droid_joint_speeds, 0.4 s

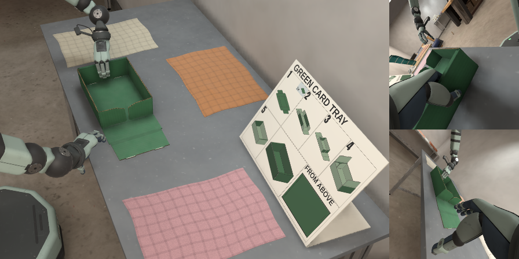R joints 99 82 41 100 1 -29 -118, 432 -322 88, 20 29 -94, 54 77 35, 81, tips 13 -10 103, 18 90 104, 3 90 105, -10 90 102. L joints 89 12 11 52 -38 -45 -86, 538 127 28, 0 -4 -100, 18 98 -3, 2, tips 14 -39 101, 13 -55 104, 3 -53 103, -10 -51 101. Torso joints 795. Base. Camera 413 -1219 982, 25 69 -68, 95 -32 2

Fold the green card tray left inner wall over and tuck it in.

[0.00, 0.00, 0.00, 0.00, 0.00, 0.00, 0.00, 0.00, 0.000, 0.000, 0.000, 0.000, 0.000, 0.000, 0.000, 0.000, 0.000, 0.000, 0.000, 0.000, -0.05, 0.01, 0.04, -0.12, -0.01, -0.10, -0.01, 1.00, -0.003, 0.001, 0.002, 0.000, 0.000, 0.000, 0.000, 0.000, 0.000, 0.000, 0.004, -0.002, 0.000, 0.000, 0.000, 0.000]
